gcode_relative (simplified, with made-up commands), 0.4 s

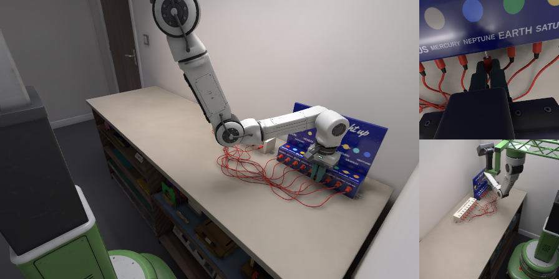R 695 -325 49, 5 1 -100, 1 -100 -1, 10. Base. Camera -31 -548 576, 57 66 -50, 76 -65 0

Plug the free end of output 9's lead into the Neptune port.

G91 G1 X3.9 Y0.2 Z-0.2 A0.0 B0.0 C0.0 S0.0
